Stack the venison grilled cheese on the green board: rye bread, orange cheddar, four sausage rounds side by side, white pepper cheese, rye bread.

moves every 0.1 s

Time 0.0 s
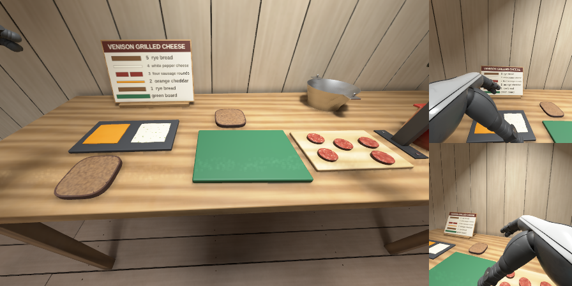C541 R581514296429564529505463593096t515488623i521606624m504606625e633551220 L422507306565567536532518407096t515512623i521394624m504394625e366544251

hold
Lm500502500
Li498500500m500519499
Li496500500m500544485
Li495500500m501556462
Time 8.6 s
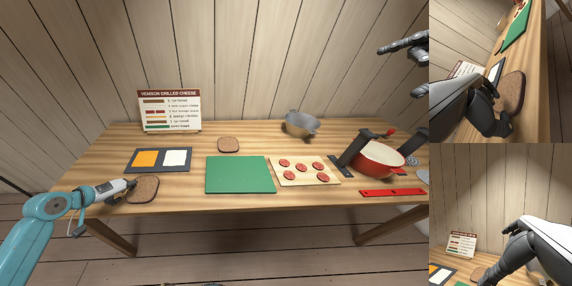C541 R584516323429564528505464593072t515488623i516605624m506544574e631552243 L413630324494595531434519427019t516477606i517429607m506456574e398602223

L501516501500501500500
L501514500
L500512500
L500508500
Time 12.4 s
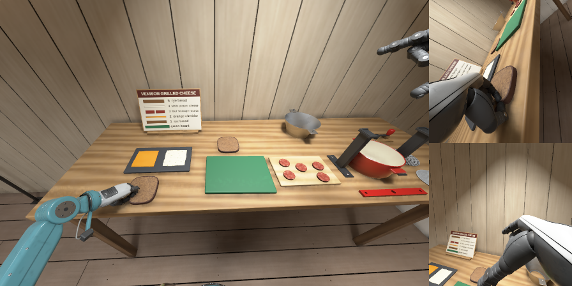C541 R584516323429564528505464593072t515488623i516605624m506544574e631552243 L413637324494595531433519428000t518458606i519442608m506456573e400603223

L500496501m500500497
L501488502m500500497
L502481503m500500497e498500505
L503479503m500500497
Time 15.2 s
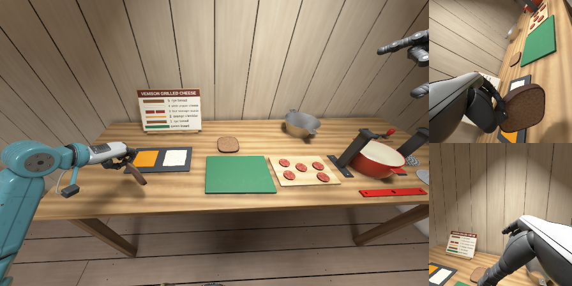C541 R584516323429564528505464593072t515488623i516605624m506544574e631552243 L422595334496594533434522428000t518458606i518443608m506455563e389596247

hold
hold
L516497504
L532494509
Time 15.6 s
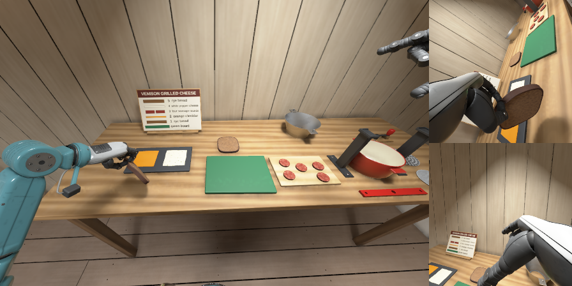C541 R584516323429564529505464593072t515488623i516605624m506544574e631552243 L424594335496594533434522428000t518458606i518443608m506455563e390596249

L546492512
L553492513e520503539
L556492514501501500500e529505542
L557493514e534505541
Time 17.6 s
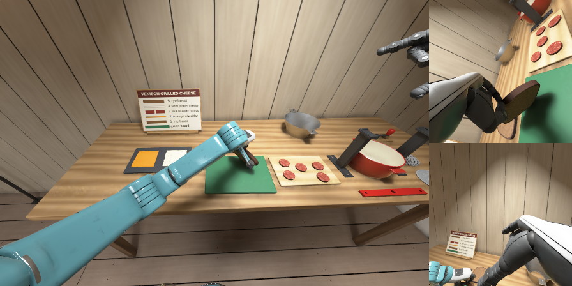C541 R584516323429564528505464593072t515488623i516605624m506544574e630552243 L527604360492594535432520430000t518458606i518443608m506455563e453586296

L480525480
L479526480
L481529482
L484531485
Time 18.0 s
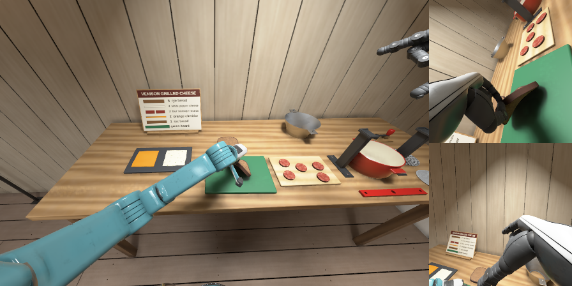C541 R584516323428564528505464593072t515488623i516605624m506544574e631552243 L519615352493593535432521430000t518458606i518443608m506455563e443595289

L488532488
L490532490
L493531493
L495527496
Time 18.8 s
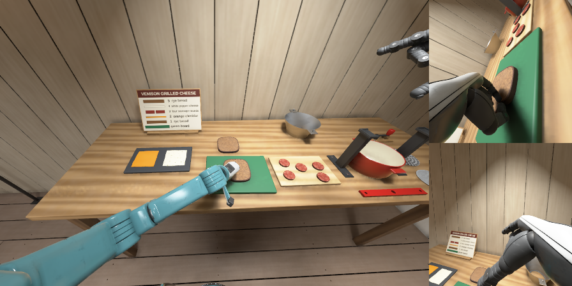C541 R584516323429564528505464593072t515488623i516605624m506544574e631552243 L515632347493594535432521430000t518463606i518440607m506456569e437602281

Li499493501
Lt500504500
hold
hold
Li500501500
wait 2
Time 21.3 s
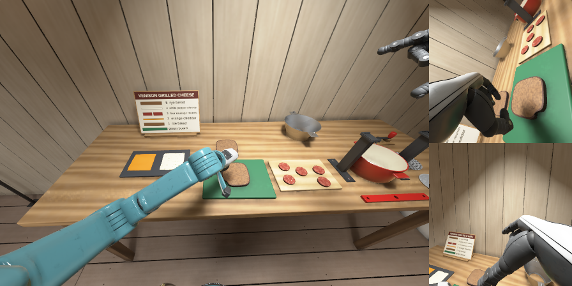C541 R584515323429564529505463593072t515488623i516605624m506544574e631552244 L510609343493593535432521430013t518473607i518434608m506457574e434598287

B550488500
B544489500
B532492500
B516496500
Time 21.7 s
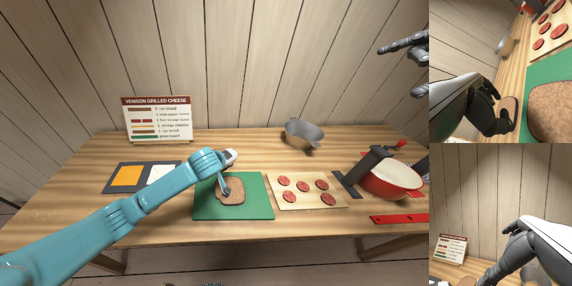C541 R584516322428564528505464593072t515488623i516605624m506544574e630552242 L510609342493594534432521430013t518473607i518434608m506457574e434597286

hold
hold
hold
hold
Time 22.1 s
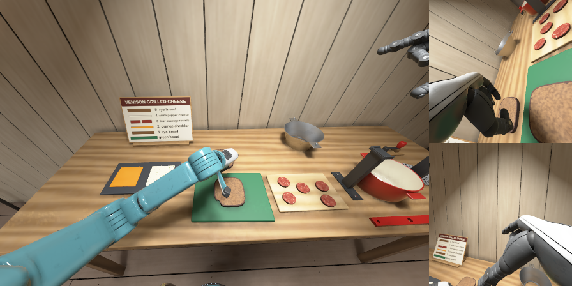C541 R584515322429564529505464593072t515488623i516605624m506544574e631552244 L510609343493594535432521430013t518473607i518434608m506457574e434598287

hold
hold
hold
hold
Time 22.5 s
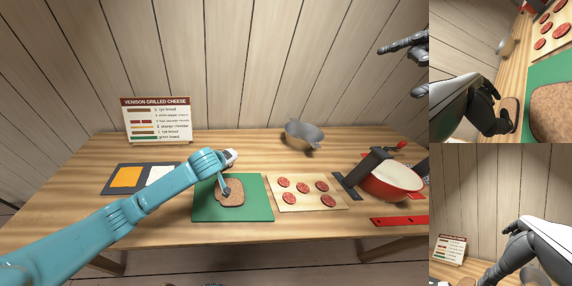C541 R584516323429564529505464593072t515488623i516605624m506544574e631552243 L510609343493594535432521430013t518473607i518434608m506457574e434598287

L489499500500498500500i500499500
L477498499499495501500t499506500i499493500
L463497499499492501500
L453497499499490501500t499506500
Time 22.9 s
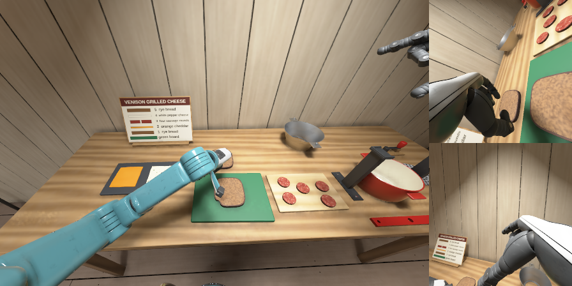C541 R584516322429564529505464593072t515488623i516605624m506544574e631552243 L501608342490594533436520425020t517477607i517429608m506457574e429598285

L448498499498489501500
L447498499498489501500
L447499499498489502500
L446501499498489502500
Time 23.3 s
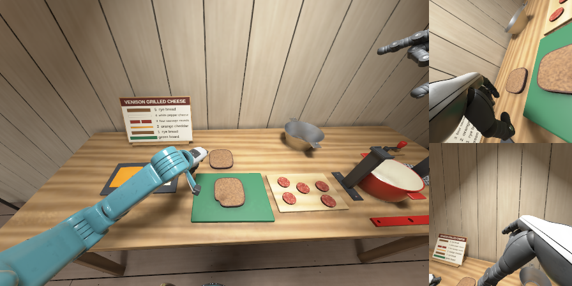C541 R584516322428564528505464593072t515488623i516605624m506544574e631552243 L479608342484594529449517416023t517480607i517427608m506457574e415598280

L447503499498488502500e466493485
L447504499498487502500e467492484
L447505499498487502500e468491482
L447506499498488502500e469490480
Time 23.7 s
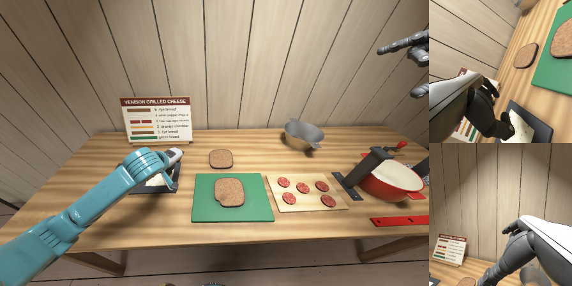C541 R584516323428564528505464593072t515488623i516605624m506544574e631552243 L456609341478595523464514408023t517480607i517427608m506457574e401595272

L447507499499488502500e470489479
L447508499499487502500e471488479
L447509499498488501500
L447510499498489501500
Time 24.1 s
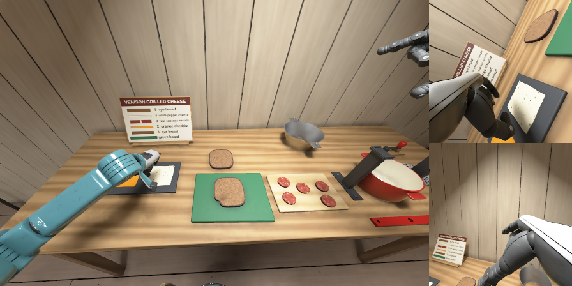C541 R584516322428564528505464593072t515488623i516605624m506544574e631552243 L434612340472595517480511403023t517480607i517427608m506457574e388589263

L448512499499489502500
L448514499499489502500
L449514499498489501500
L451514499498490501500
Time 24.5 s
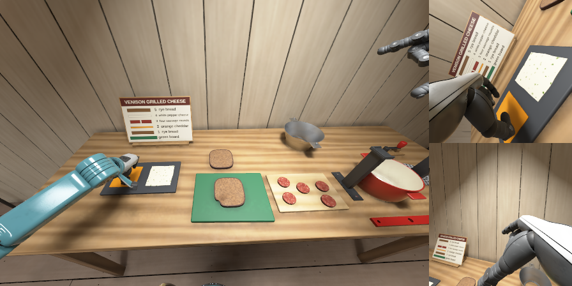C541 R584516322428564529505464593072t515488623i516605624m506544574e631552243 L412618339469594510495509400023t517480607i517427608m506457574e379583254

L460511499499491501500
L471508499500494501500
L485504500500497501500
L495502500
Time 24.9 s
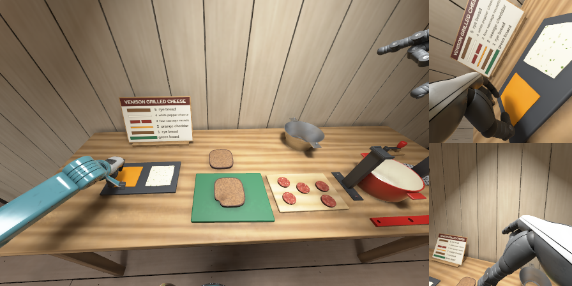C541 R584516323429564528505464593072t515488623i516605624m506544574e631552243 L399621339467594506504508400023t517480607i517427608m506457574e376579250

hold
hold
L500512501498500500500
L500523502497500499500
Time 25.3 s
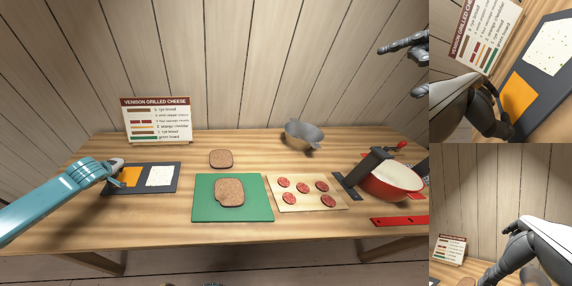C541 R584516323429564529505464593072t515488623i516605624m506544574e631552243 L399625339467594504505506400023t517480607i517427608m506457574e377580250

L501526502497500499500
L500522501498500500500
L500519500499500500500
L500517500
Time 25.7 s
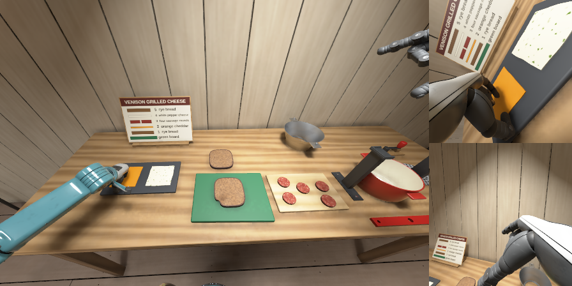C541 R584516322429564529505464593072t515488623i516605624m506544574e631552243 L399634339467595502505503400023t517480607i517427608m506457574e379584251

L501511500
hold
L500504499
hold
Lt501500500
Lt501495500i500504500
hold
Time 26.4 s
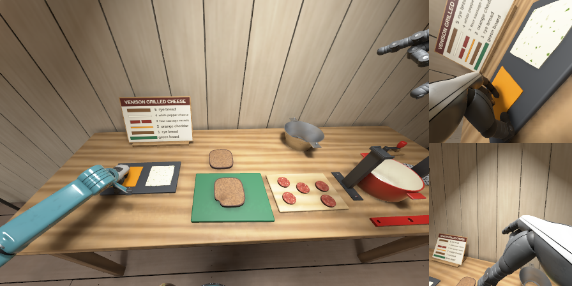C541 R584516323429564529505464593072t515488623i516605624m506544574e630552243 L399635340468595502505504400023t516479606i517427607m506457574e380585250

Li501505500
Li500499500
Lt501498500
Lt501498500
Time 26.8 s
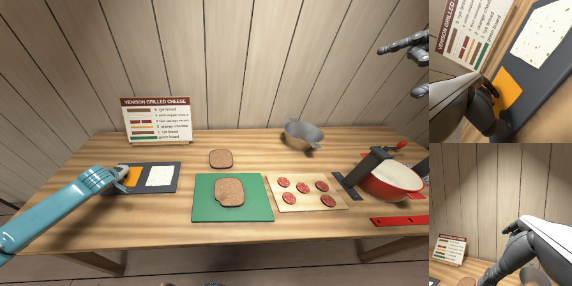C541 R584516323429564529505464593072t515488623i516605624m506544574e630552243 L399635340468595502505504400018t516475606i517428607m506457574e380585250

Lt501497501
hold
Lt501497501
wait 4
Lt501500500i500502500
Lt501494498i501509498m500500497
Lt502487495i502514495
Lt502485494i502515494m500500497
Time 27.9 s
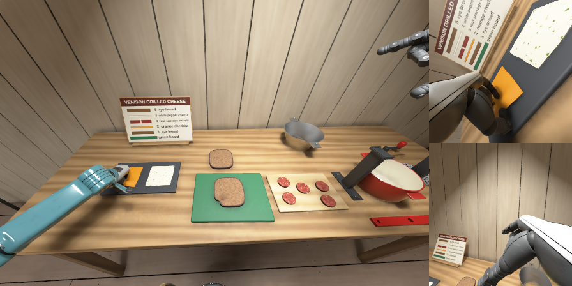C541 R584516323429564528505464593072t515488623i516605624m506544574e631552243 L399635339468595502505504400009t517469604i518434605m506457572e380585250

Lt502488496i502511496m500500497
L500497500t501493498i501507499m500500497
L500490502t501494499i501505500m500500497
L500484504t501495499m500500497
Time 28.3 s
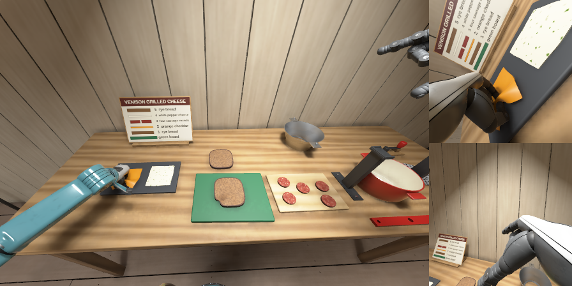C541 R584516322429564528505464593072t515488623i516605624m506544574e631552243 L399634339468595502505503400000t518459602i519442603m507457568e380585251

L500482505t500498500i500503501m500500497
L499482506t500500501i499502501m500500497
L500483507t500499500i500503500m500500497
L500481509t501497499i501504499
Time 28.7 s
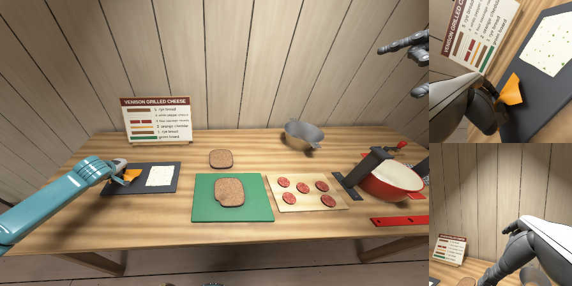C541 R584516322429564529505464593072t515488623i516605624m506544574e631552243 L399626342468595502505504400000t518460604i519442605m507457565e379583253

L500478512502500500500t501496499m500499498
L499472517504500500500e499492513
L499465523504500500500i500504499m500499499
L498464524504500500500
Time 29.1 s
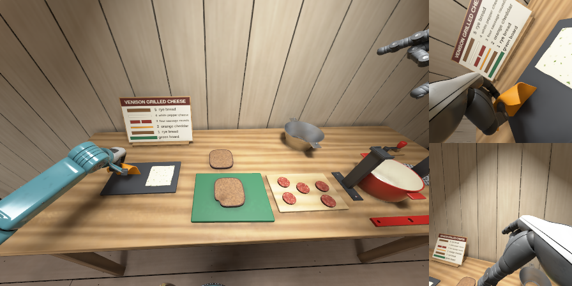C541 R584516323429564528505464593072t515488623i516605624m506544574e631552243 L399617348467594505505507400000t518460604i519442606m507456563e379580259

L499469521504500500500t501495498
L500478514503500500500i501505498
L500490507t501495498
hold
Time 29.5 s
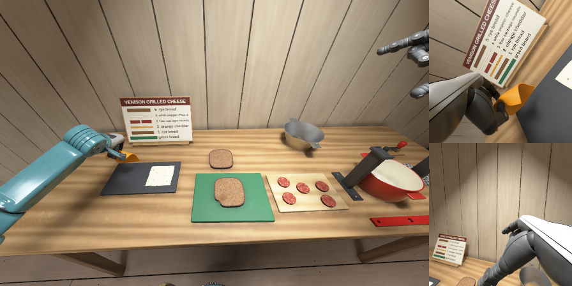C541 R584516323429564529505464593072t515488623i516605624m506544574e631552243 L398605355468594509505511401000t518460604i519443606m507455563e380579265

L500500500
hold
hold
hold
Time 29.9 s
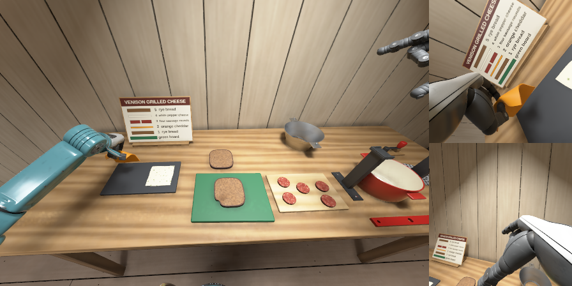C541 R584516323429564528505464593072t515488623i516605624m506544574e631552243 L398605355467594509505511401000t518460605i519443607m507455563e380579265

hold
hold
hold
hold
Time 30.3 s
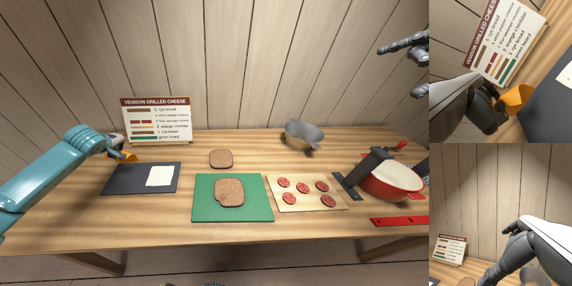C541 R584516323429564528505464593072t515488623i516605624m506544574e631552243 L398605355467594509505511401000t518460605i519443607m507455563e380579265

hold
hold
hold
hold
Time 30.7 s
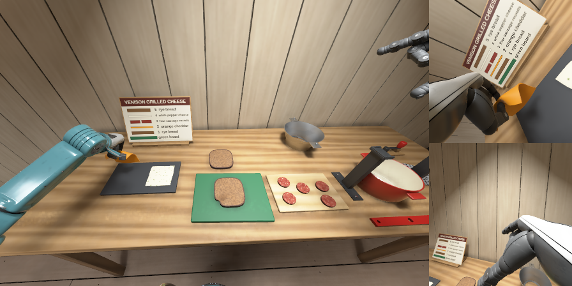C541 R584516323429564528505464593072t515488623i516605624m506544574e631552243 L398605355467594509505511401000t518460605i519443607m507455563e380579265

hold
hold
hold
hold
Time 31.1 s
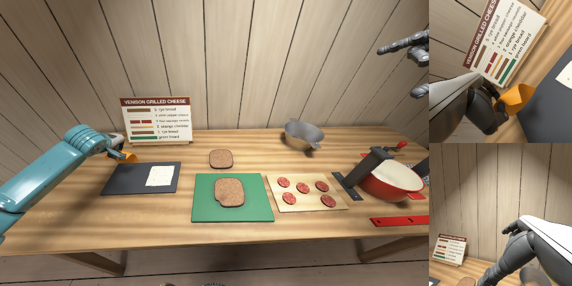C541 R584516323429564528505464593072t515488623i516605624m506544574e631552243 L398605355467594509505511401000t518460605i519443607m507455563e380579265

L514498497500505500500
L529495493500511499500
L542492490501515499500
L549491488501518499500
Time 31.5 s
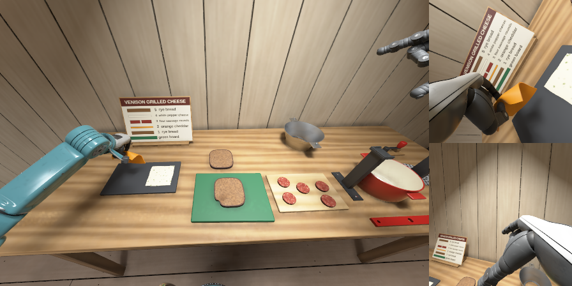C541 R584516323429564528505464593072t515488623i516605624m506544574e631552243 L406604354469594513495512401000t518460605i519443607m507455563e381579265

L553491488501519499500
L554491488500519499500t501493497i501507497
L554492488500519498500t501491496i501508496
L554493488500518498500t501492496
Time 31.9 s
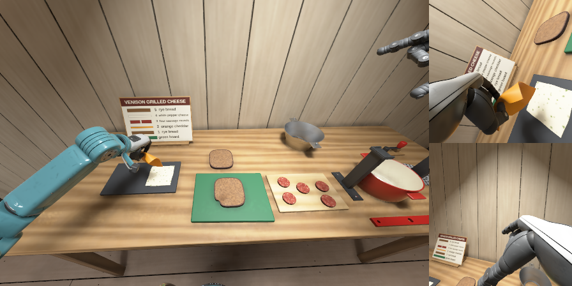C541 R584516323429564528505464593072t515488623i516605624m506544574e631552243 L431600348476594522466513407000t518459605i519443607m507455563e385582268

L551495488500518498500t501494497i501506497
L549496489500519498500t501495498
L548498489500520498500
L549498489501520498500
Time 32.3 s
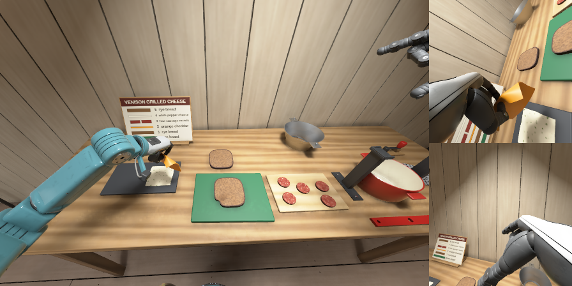C541 R584516323429564528505464593072t515488623i516605624m506544574e631552243 L453598344485595528442514420000t518459605i519443607m507455563e391585274

L550499489501519498500i501506497
L550499489500519499500
L550499489500520499500
L549500490500520498500
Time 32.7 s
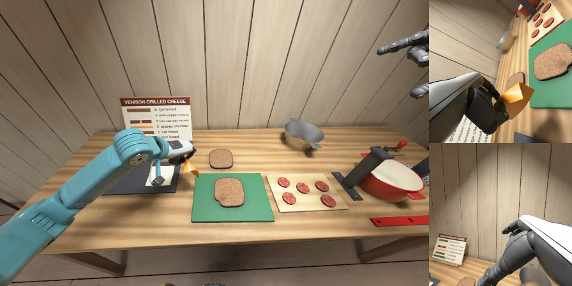C541 R584516323429564528505464593072t515488623i516605624m506544574e631552243 L471598340493595531425516436000t518459605i519443607m507455563e400588281

L549501489500519498500
L550502489500519498500t501493496i502508496
L552503489500519498500t500494497i501507497
L553504489500519498500t500493496i501507496
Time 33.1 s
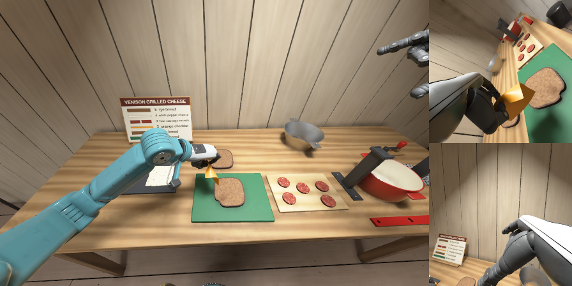C541 R584516323429564529505464593072t515488623i516605624m506544574e631552243 L495599335505595532409518462000t518459605i519443607m507455563e412590287

L553505489501519498500t500491495i501509495
L553506489501519498500t501489494i502510494
L551506489500518499500t501488493i502512493
L546506490500517499500t502487492i503513492
